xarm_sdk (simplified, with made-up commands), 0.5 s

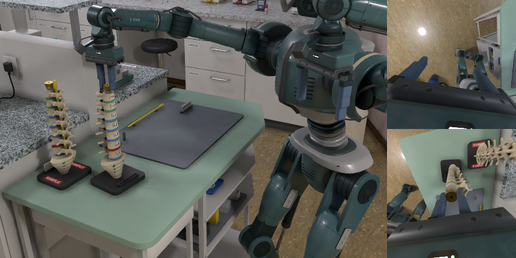R 595 -300 1151, 1 0 -100, 58 -81 1, 26. L 323 334 1261, 0 0 -100, 0 -100 0, 110. Base. Camera 954 999 1639, -40 -80 -44, -89 46 -2
right.set_servo_cartesian([595.2, -300.2, 1151.0, 179.6, -0.5, 35.8])
right.set_gripper_position(198)
left.set_servo_cartesian([322.6, 334.3, 1261.3, 180.0, 0.0, 0.0])
left.set_gripper_position(850)
base.move(0.0, 0.0, 0.0)

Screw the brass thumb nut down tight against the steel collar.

right.set_servo_cartesian([594.3, -299.9, 1151.0, 180.4, -0.5, -28.9])
right.set_gripper_position(174)
base.move(0.0, -0.1, 0.0)
